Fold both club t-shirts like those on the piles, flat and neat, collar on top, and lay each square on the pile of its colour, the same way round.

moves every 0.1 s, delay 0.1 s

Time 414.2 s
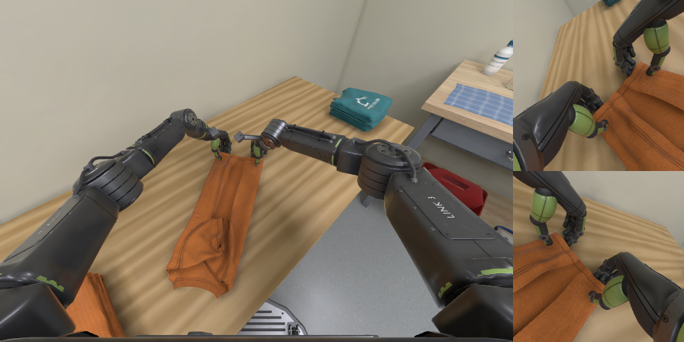C549 R497641384486599491481506598028t515525624i521567625m504569625r487567622l473569609e561572311 L465641392510599487446494416027t515474624i521433625m504432625r487433622l473430609e427580307 E500550

R501500496t500504500i500495500m500495500r500494500l500495500 Li500505500m500505500r500505500l500505500
R501500496t500504500i500494500m500495500r500494500l500495500 L498501495t500496500i500506500r500505500l500505500
R501500496t500504500i500494500m500495500r500494500l500496500 L498501495t500496500i500506500m500504501r500505500l500505500
R501500496t500504500i500494500m500495500r500494499l500496500 L498500495t500496500i500506500m500504501r500505500l500505500
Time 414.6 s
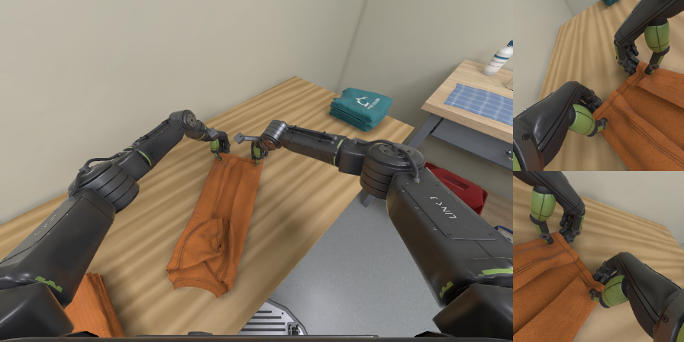C549 R497642383486599491481506598018t515529624i521562626m504563625r487560622l472564609e563572311 L464641391510599486446494416017t515470624i521438626m504437625r487439622l472436609e426580306 E500550

R501500496t500505500i500494500m500495500r500494499l500496500 L498501495t500496500i500506499m500504500r500505500l500506500
R501500495t500505500i500494500m500495500r500494500l500496500 L498501494t499496500i500506500m500505500r500505500l500506500
R501500495t500505500i500493499m500495500r500495500l500496500 L498501494t499495500i500506500m500505500r500505500l500506500e496498499
R501500496t500505500i500492499m500495500r500495500l500495500 L497501495t499495500i500505500m500505500r500506500l500506500
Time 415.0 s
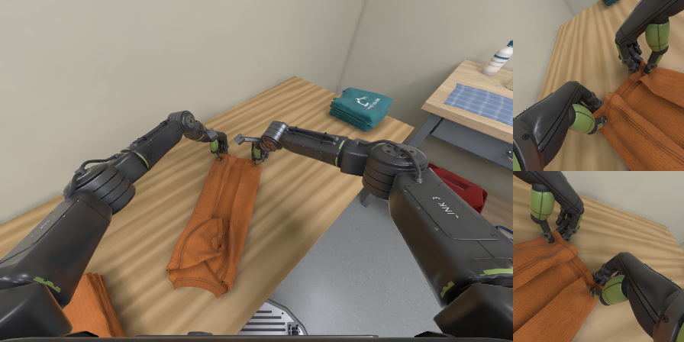C549 R497642381486599491481506598007t515534625i521555626m504558625r487552622l472559609e564572311 L463641390510599486446494416007t516466624i521445626m504442625r487445622l472443609e424581305 E500550

Rt499506500i500493498m500494500 Lt500495500i500507498m500505500r500506500l500506500
Rt499507499m500494499l500495500 Lt500495500m500505500r500505500
Rt499503499i500497499m500493499l500495500 Lt499494500m500505500l501503500
Rt500508498i499496499m500497499 Lt499498499i499502499m500506499
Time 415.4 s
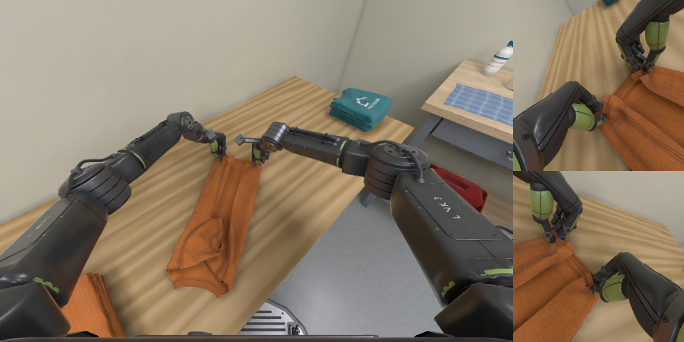C549 R497642381486599491481506598002t515536626i522552626m504553626r487548622l472553609e565572311 L463641389510599486446494416000t516462625i522449626m504447626r487451622l472450610e422580305 E500550

Rt501516495i499492497m501496498 Lt500492498i499504499m500502499
Rt502523491i498488495m501495496l501499500 Lt501484495i499509497m500504498
Rt502526490i498486494m501493496 Lt502477491i499513495m501505497
Lt502476490i498514494
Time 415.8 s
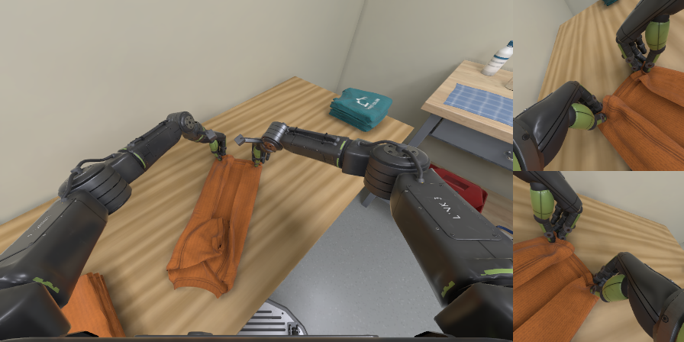C549 R497642381486599491481507598001t516537625i521553626m504552626r487547622l472549609e564572311 L463641389510599486446494416000t516461625i521449626m504449626r487453622l473451610e422580305 E500550

L500501498t502476490m501507496
Lm500507497
hold
hold
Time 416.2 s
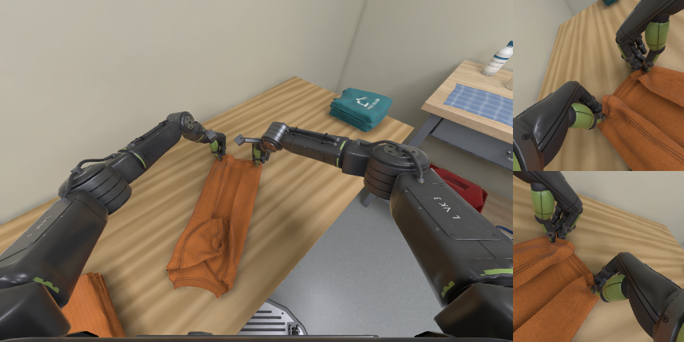C549 R497642381486599491481507598000t514537625i519553626m504552626r487547622l473549609e564572311 L463641389510599486446493416000t514460625i519449626m503450626r487453622l473451610e422580305 E500550

hold
R501497499 L499498498t503477491
R501493499 L499494498
R501487499 L499487499
R500481499 L500481499
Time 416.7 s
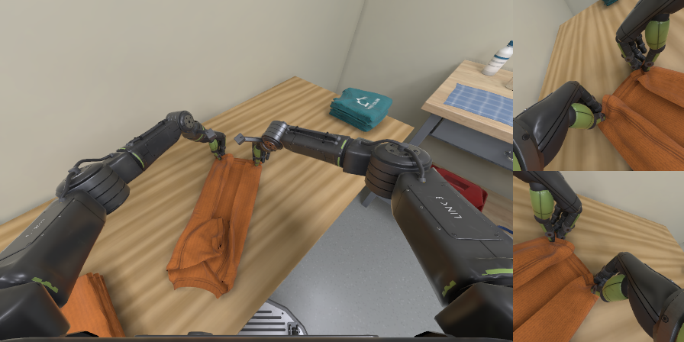C549 R497640380486599490481507598000t514537625i519553626m504552626r487547622l473549609e565572311 L463640389510599486446493416000t514459625i519449626m503450626r487453622l473451610e421580305 E500550

R501478499 L500479498
R500479498 L500480498
R500484499 L501484498
R500489499 L501489499
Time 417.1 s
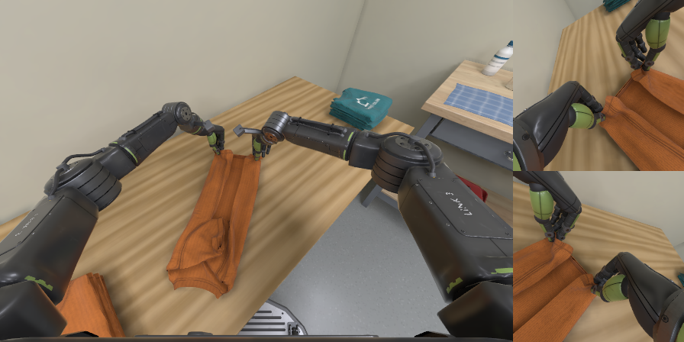C549 R497632380486599491481506598000t514537625i519553626m504552626r487547622l473549609e567568312 L463632389510599486446493416000t514459625i519449626m503450626r487453622l473451610e419577305 E500550

R501494499 L500494499
L500497499
hold
hold
hold
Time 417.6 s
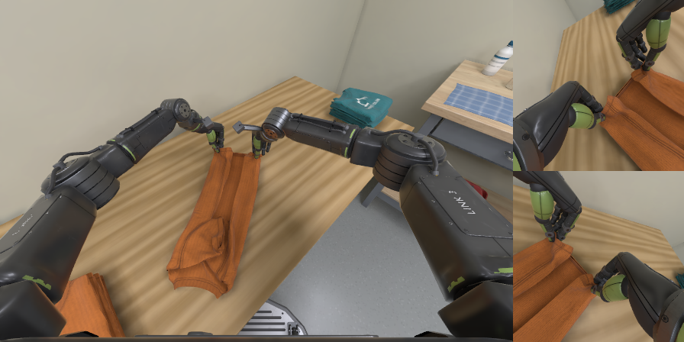C549 R497630380486599491481507598000t514537625i519553626m504552626r487547622l473549609e568567312 L463630389510598486446493416000t514459625i519449626m503450626r487453622l473451610e418576305 E500550

hold
R500494497501501501500 L500494496501500499500
R500489494503502501500 L499488494502500498500
R499480489505504501500e509489501 L497480489504499497500
R497475484507505501500 L496474484506499496500
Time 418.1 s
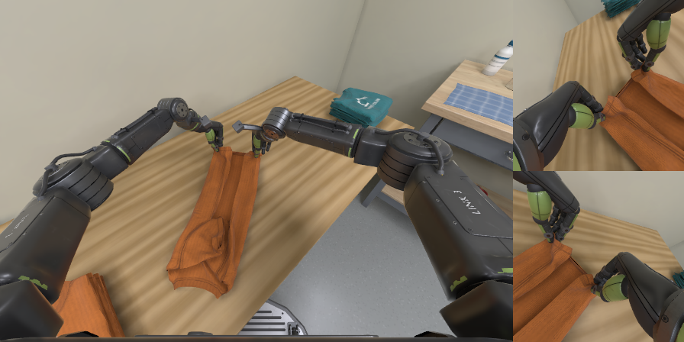C549 R497628379485599494483504599000t514538625i519553626m504552626r487547622l473549609e569566311 L462627387512599488446496416000t514459625i519449626m503450626r487453622l473451610e415576304 E500550

R496473481508506502500 L495473481507499496500
R496474478507506502500 L495475479506498495500
R496476477506505502500 L495476477504497495500
R496478475505505502500 L494478475503496495500e472493481
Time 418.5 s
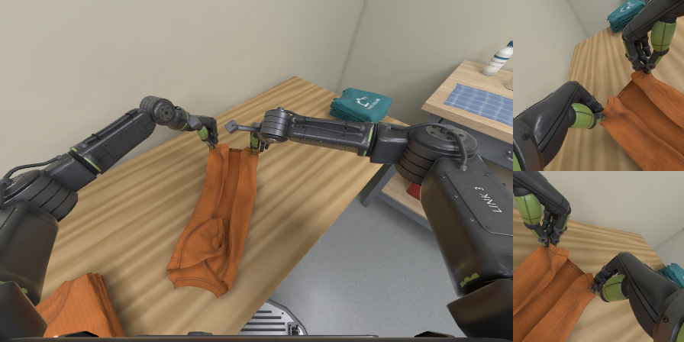C549 R495616371483598506492493599000t514538625i519553626m504552626r487547622l473549609e576562311 L461617380518598498449508414000t514459625i519449626m503450626r487453622l473451610e402576297 E500550

R495481473505504503500 L494481473503496496500e473494479
R495484473504504502500 L495483473503497496500
R497489478503503501500e502495500 L496488478502497497500
R498493485502502501500 L498492486501498498500
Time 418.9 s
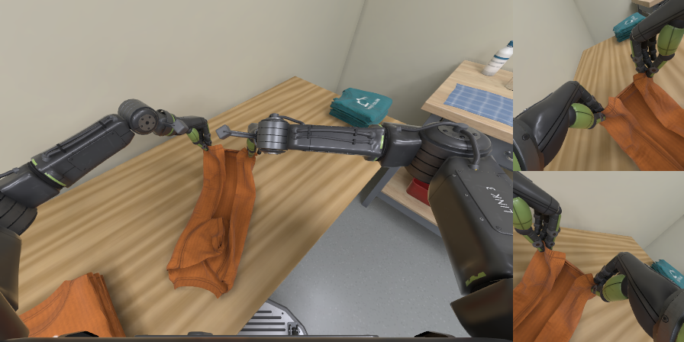C549 R493609361480597514499485599000t514538625i519553626m504552626r487547622l473549609e579560311 L458609369524597504454515412000t514459625i519449626m503450626r487453622l473451610e390574287 E500550

R500497493 L500497493
hold
hold
hold
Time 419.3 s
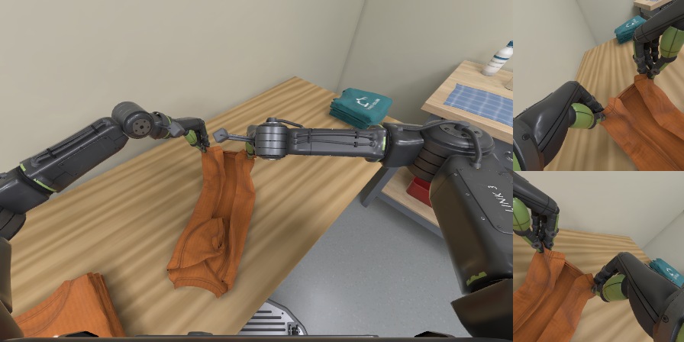C549 R493608359480597515500484599000t514538625i519553626m504552626r487547622l473549609e579559311 L458608367525597504456516412000t514459625i519449626m503450626r487453622l473451610e387574284 E500550

R500498498
L500498498
B493501500
B481502500
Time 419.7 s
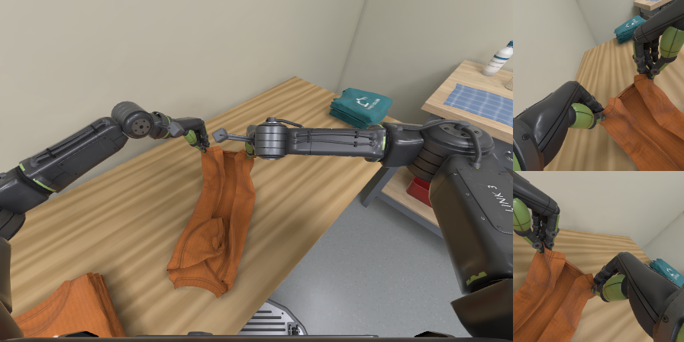C549 R493608358480597515500484599000t514538625i519553626m504552626r487547622l473549609e579559311 L458608366525597504455515412000t514459625i519449626m503450626r487453622l473451610e387574284 E500550

B468503501
B457505502
B447506502
B441507501
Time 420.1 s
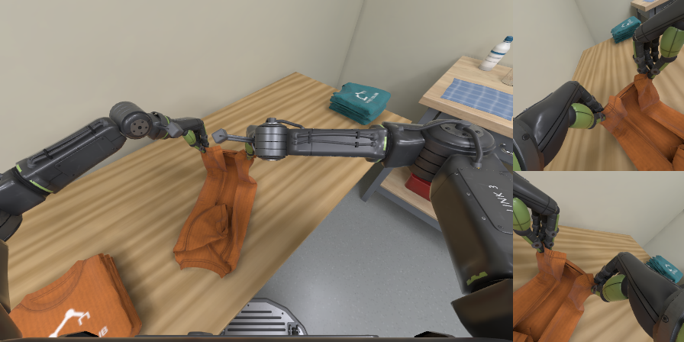C550 R492608357480597515500484599000t514538625i519553626m504552626r487547622l473549609e579559312 L457608365525597504455515412000t514459625i519449626m503450626r487453622l473451610e387573285 E500550

B438507501
B438507502
B441506502
B447506501
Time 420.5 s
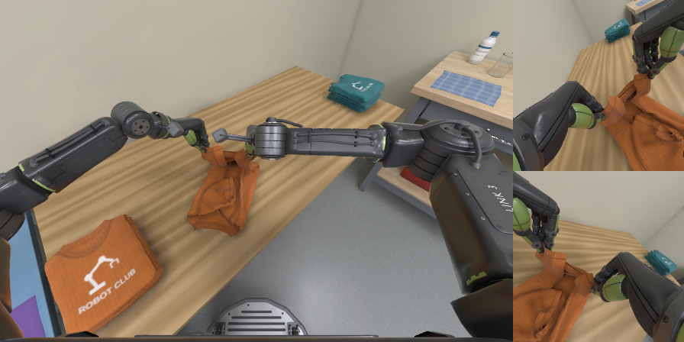C549 R493608359480597515500484599000t514538625i519553626m504552626r487547622l473549609e579559314 L458608367525597504455516412000t514459625i519449626m503450626r487453622l473451610e388574288 E500550

B455505501
B465504501
B478502501
B491501500
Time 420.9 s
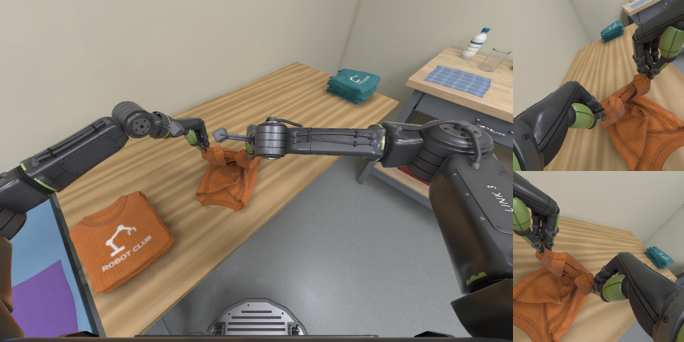C549 R493608359480597516500484599000t514538625i519554626m504552626r487547622l473549609e579559314 L458608367525597504456516412000t514459625i519449626m503450626r487453622l473451610e388574288 E500550

hold
hold
hold
hold
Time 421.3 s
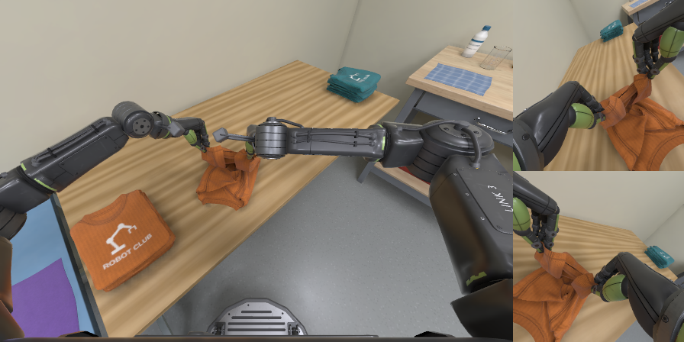C549 R493609359480597515500485599000t514538625i519554626m504552626r487547622l473549609e579559310 L458609367525597504455515412000t514459625i519449626m503450626r487453622l473451610e387574284 E500550

hold
hold
hold
hold
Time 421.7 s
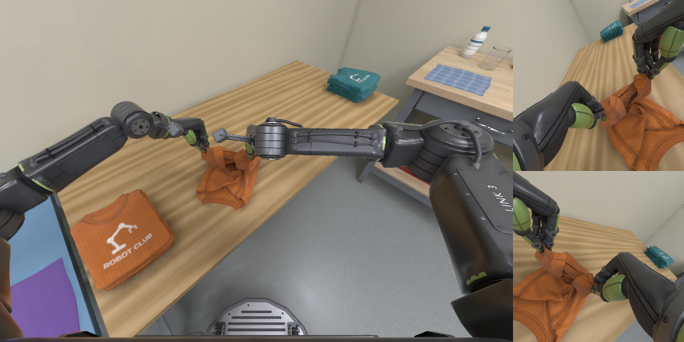C549 R493608359480597515500484599000t514538625i519554626m504552626r487547622l473549609e579559311 L458608367525597504455516412000t514459625i519449626m503450626r487453622l473451610e387573285 E500550

hold
hold
R500501496501500500500 L500501496501500500500
R499505493503501500500 L499505493502499499500
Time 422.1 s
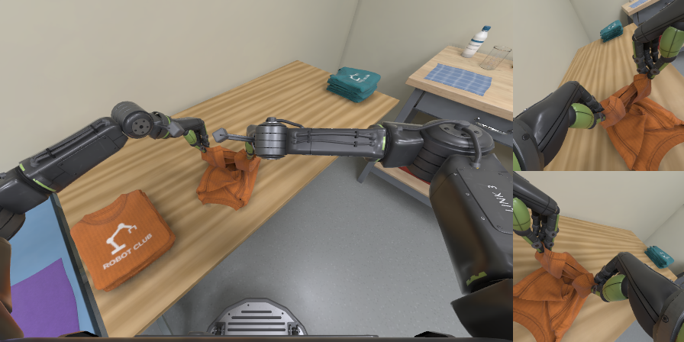C549 R493608358480597515500484599000t514538625i519554626m504552626r487547622l473549609e579559311 L458608366525597504455516412000t514459625i519449626m503450626r487453622l473451610e387574284 E500550

R497511489504502500500 L497511489504497498500
R495516486506502500500 L495516486506497498500
R494520483508502500500 L494520483507497498500
R494523482508502500500 L494522482507496497500
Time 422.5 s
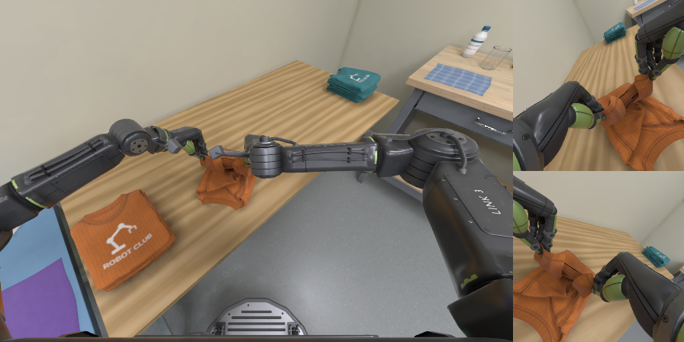C549 R491614354481595523502477597000t514538625i519553626m504552626r487547622l473549609e577563311 L456614362527595512459523412000t514459625i519449626m503450626r487453622l473451610e384576279 E500550

R495524483508502499500e488519499 L495523482508496497500
R496524483508503499500e486520498 L496523483508496497500
R495525483509503499500e484522497 L496524483509497497500
R496526484510503498500e483523496 L496525484510497497500
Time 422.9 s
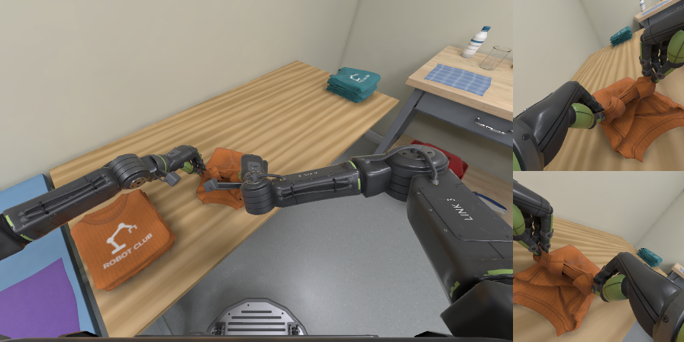C549 R489625348483592535506466594000t514538625i519554626m504552626r487547622l473549609e572572310 L454625356531592524465534413000t514459625i519449626m503450626r487453622l473451610e380581268 E500550

R496524486510503498500e483523495 L496524485510497497500
R497521487509502499500t503523491e484520495 L498521487509497498500
R499516490506501499500 L498515491506498499500
R500510494504501499500 L499510494504499499500
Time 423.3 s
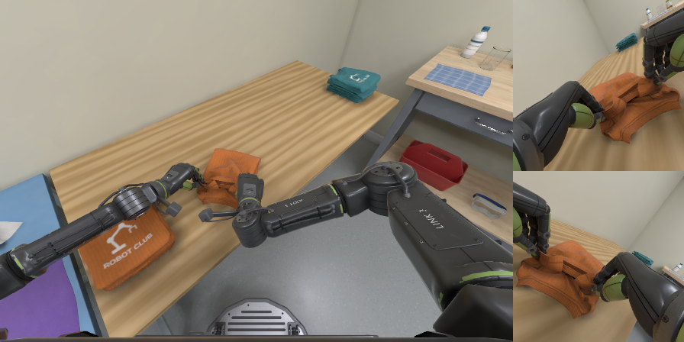C549 R487634343486587548508453588000t514538625i519554626m504552626r487547622l473549609e566581308 L452634350533587537470547417000t514459625i519449626m503449626r487453622l473451610e380591256 E500550

hold
L501501499
hold
hold
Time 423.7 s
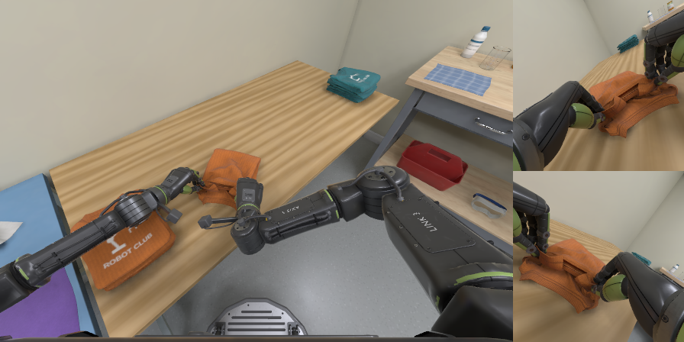C549 R487636342487586550508451587000t514538625i519554626m504552626r487547622l473549609e564584308 L452636350533586540471549418000t514459625i519449626m503449626r487453622l473451610e382595253 E500550

R501499499
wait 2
R501500497499500500500t503519492i501488495m500496497r500502501l499502501 L501499497499500501500t503481492i501512495m501504497r500498500l499498500
R502500494498499500500t502504497i502501499m500506499r500508501l498509501 L500499495498501502500t502497497i502497500m501493499r500493500l497488501
R502499492496497499500t501487500i502515500m500514500r499519501l498521501 L500499492497503503500t501515500i502483501m501483500r498477501l498475501
R502498491495496498500t500480500i501518500m501517500r500520500l500522500 L500499491497504504500t500522500i501480501m501478501r499475500l500478500
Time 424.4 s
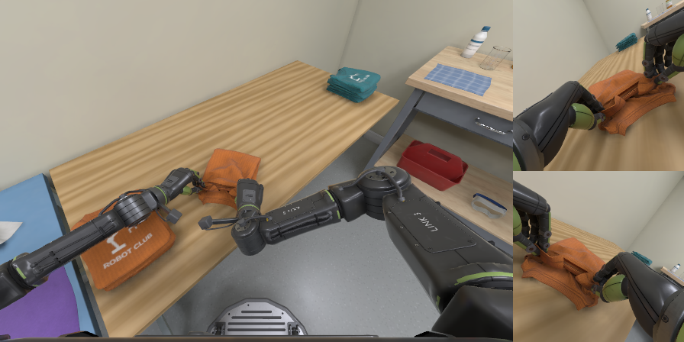C549 R487637340487587548507453588002t515539624i521555626m504556625r487552622l471554610e564584307 L452636349532587537469547417000t515459624i520447626m504446625r487449622l471445610e381594253 E500550

R503498493495497498500t500479501i500517499m500514500r501515500 L499498493496503504500t500523501i500482500m500484500r501481500
R503499495494497499500t500489500i500510499m500510500r501509499l501508499 L498498495495502504500t500512500i500490499m500491500r502491499l502493499
R503498497494496499500t500497500i500504499r501507499l501505499 L498497496495502504500t500503500m500497499l501496499
R503496498494496498500 L498497497496503504500
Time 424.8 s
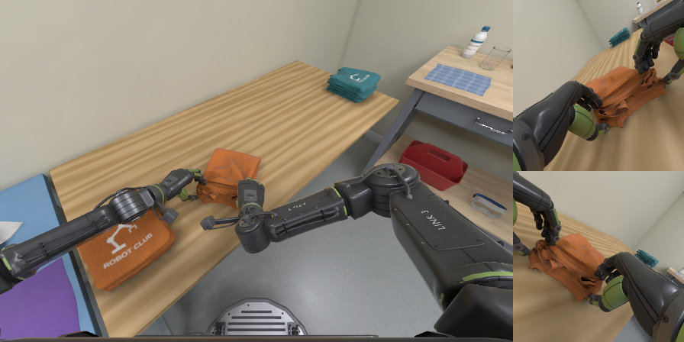C549 R488637338487591540501460592039t515519625i521574625m504573625r487571622l472574610e567582308 L451636346528591531463540416040t515481625i521427626m504427626r488426622l472425610e378587256 E500550

R503496498495497498500r500503500 L498496498496503504500
R503496498495497499500e505489503 L498496499496502504500
R502496499496497499500 L499496499496502503500
R501496500497498499500 L500497499497501502500
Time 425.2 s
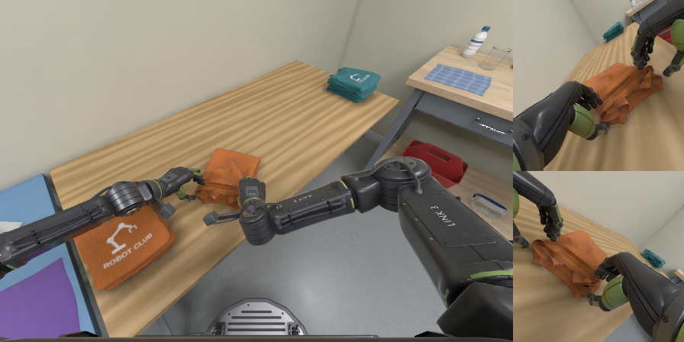C549 R489635337487594532495467594040t515519625i521574625m504574626r488575622l472577609e570579309 L449636345524594524458532415040t515481625i521426626m504426625r488425622l472423609e376582259 E500550

L500498499
hold
hold
hold
R500499500499500500500t500498500i500502500m500502500r500502500l500502500 L501499500499501501500t500502500i500498500m500498500r500498500l500498500
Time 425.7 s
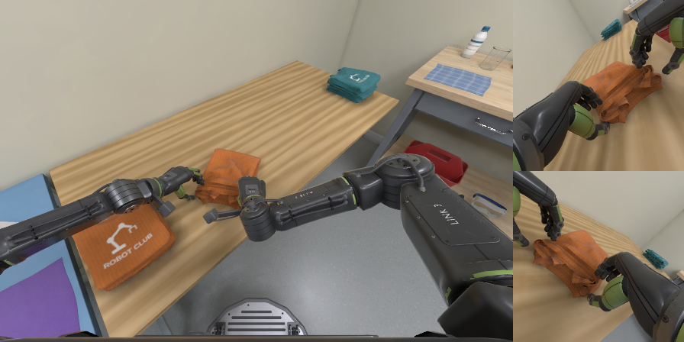C549 R489635337488595530494469595040t515519625i521574625m504574626r488575622l472577609e570577309 L449635345523595522457530415040t515481625i521426626m504426625r488425622l472423609e376581260 E500550

R499499500498499500500
R499500502496498499500 L501499502497501502500
R499501503494498499500 L501500502495502504500
R498501503494498499500 L501501503495503504500
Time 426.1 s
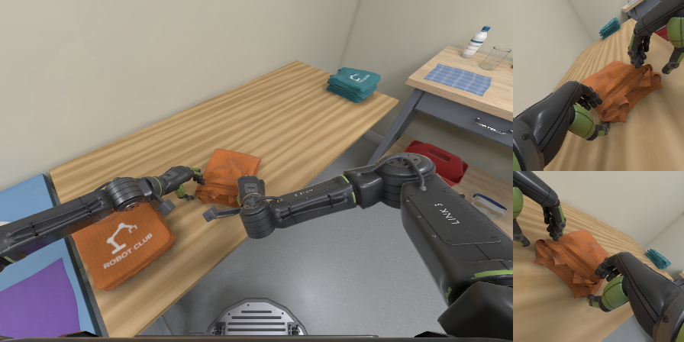C549 R488635338488596526492473596043t515518625i521576625m504576626r488577622l472579609e570576310 L449636345522596519456527415043t515482625i521424626m504424625r488423622l472422609e376580262 E500550

R499503502494498499500 L501503502495503504500
R500507501496498499500 L501507501
R501511501 L501510501
R501511500 L501511500e503502504
